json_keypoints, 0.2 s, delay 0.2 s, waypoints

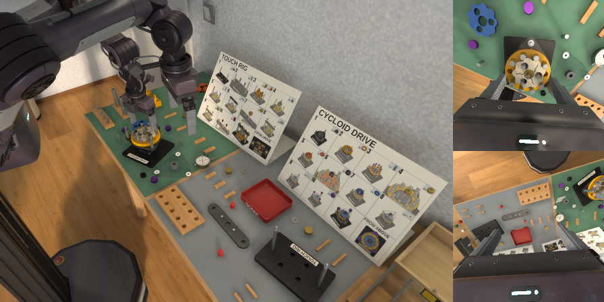R 485 -242 399, 0 0 -100, 0 100 0, 110. L 444 117 137, 0 0 -100, 56 -83 0, 86. Base. Camera 300 -854 869, 33 65 -68, 89 -45 0
{"right": {"points": [485.4, -242.5, 519.3, 485.1, -307.4, 399.3, 485.2, -177.4, 399.4]}, "left": {"points": [443.5, 117.5, 257.2, 473.4, 73.0, 137.4, 413.9, 161.2, 137.1]}, "base": [0.0, 0.0, 0.000]}

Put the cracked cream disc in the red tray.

{"right": {"points": [485.2, -241.9, 519.4, 485.1, -306.8, 399.4, 485.1, -176.8, 399.5]}, "left": {"points": [442.7, 116.0, 251.1, 472.7, 71.2, 131.3, 413.0, 159.9, 130.9]}, "base": [0.1, -0.2, -0.001]}
